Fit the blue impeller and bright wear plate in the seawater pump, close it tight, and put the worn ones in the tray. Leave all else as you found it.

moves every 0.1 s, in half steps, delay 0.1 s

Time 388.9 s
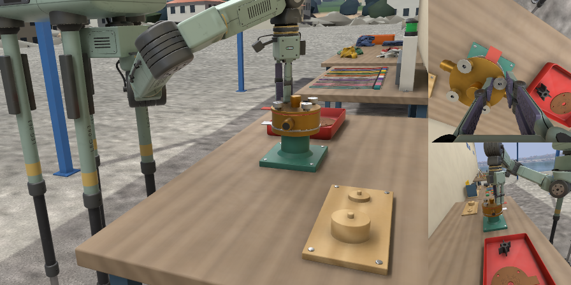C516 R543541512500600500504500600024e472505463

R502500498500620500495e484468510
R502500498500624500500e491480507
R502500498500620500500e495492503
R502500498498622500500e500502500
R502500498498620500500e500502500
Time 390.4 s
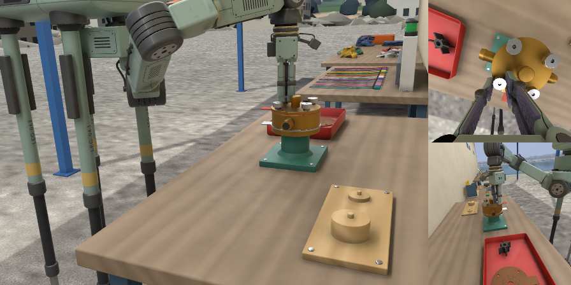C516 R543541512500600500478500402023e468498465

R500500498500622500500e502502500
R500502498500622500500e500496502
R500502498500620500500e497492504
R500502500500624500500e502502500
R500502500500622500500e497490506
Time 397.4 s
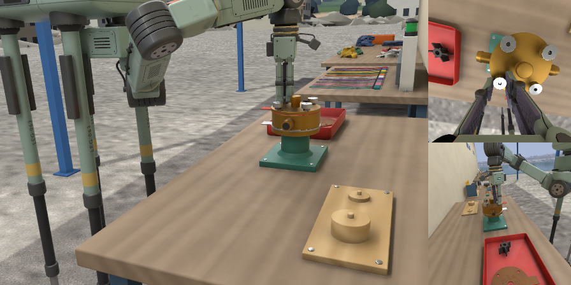C516 R543541513500600500472500404023e467497466

R503500496500530500500e509522491
R503500496500532500500
R503500496500532498500
R503500496500532498500
R503500496500530500500e496492501
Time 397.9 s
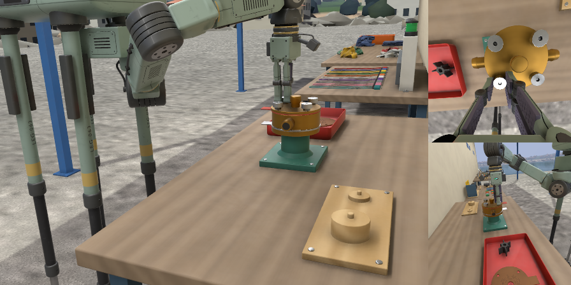C516 R543541513500600500443500418023e467497466

R503500496500530500500e503506496
R503500496498532498500e507518493
R501500496498532498500
R501500496500530500500
R501500496500532500500
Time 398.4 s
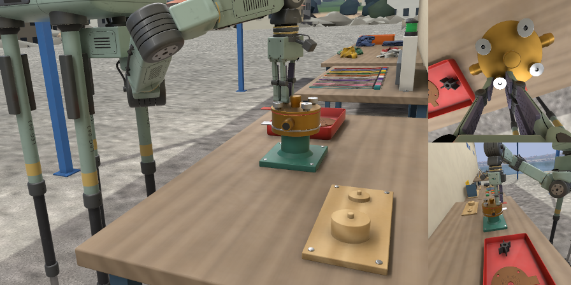C516 R543541513500600500424500435023e468498465

R501500496500532500500e502504498
R501500496498532500500e509518493
R501500496498530500500
R500500500500500500500
hold
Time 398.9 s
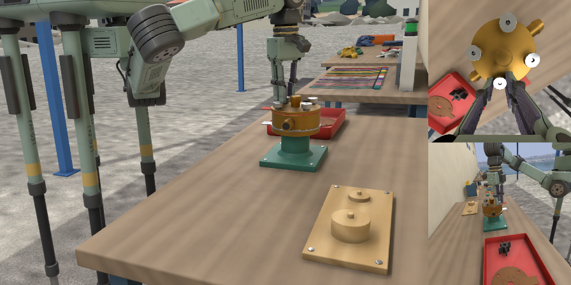C516 R543541513500600500410500456023e468499465

hold
hold
hold
R500500500500498500510
hold
hold
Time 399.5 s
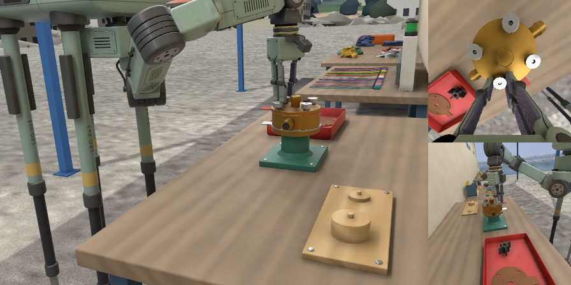C516 R543541513500600501412500452030e469499465

hold
hold
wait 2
R500488500
R500472500
R500462500
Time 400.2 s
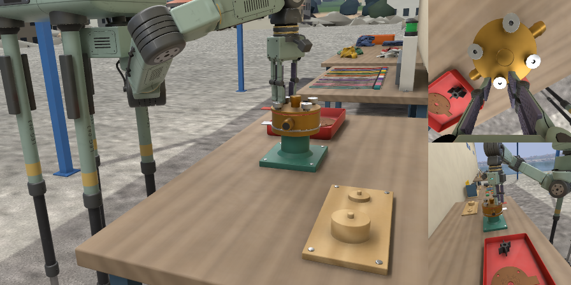C516 R543540513500600501413500451033e469499465

R500460500
R500470500
hold
hold
R498496500500500500540
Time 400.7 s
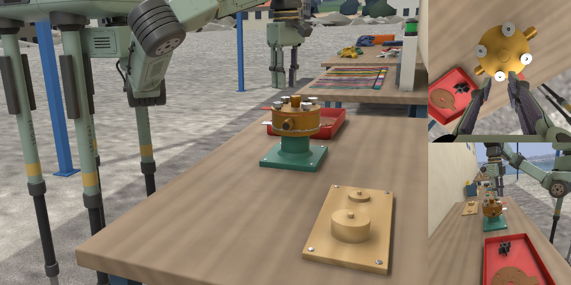C516 R543532513500600501413500451033e469495467

R488476500500500500540
R475452503500500500540
R452436507500500500540
R434434511500500500536
R422440511
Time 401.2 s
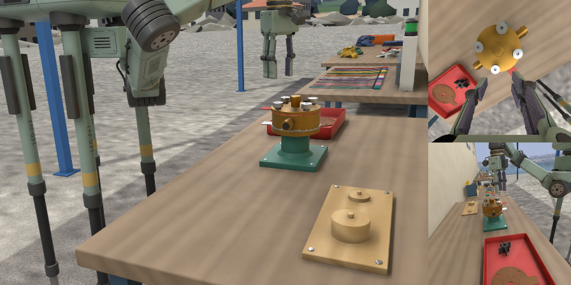C516 R537523513500600501413500451053e465492468

R418448510
R422464511500500502500
R432482510
R451504507
R469518504
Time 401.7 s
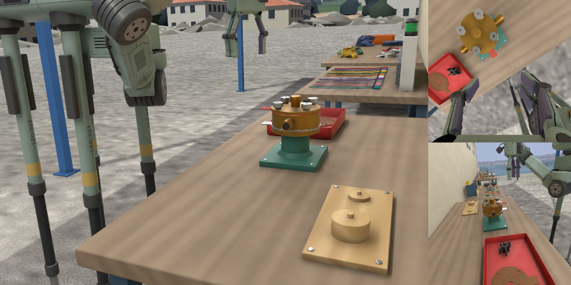C516 R517512516501600500413501451080e450488468

R488516500
hold
R500502500
hold
hold
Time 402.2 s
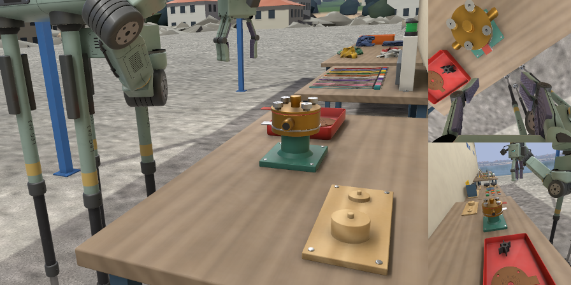C516 R513514516500600500413500451080e447490467

hold
hold
hold
hold
hold
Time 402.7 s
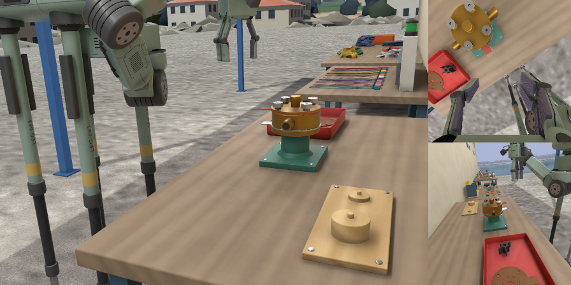C516 R513514516500600500413500451080e447490467

done
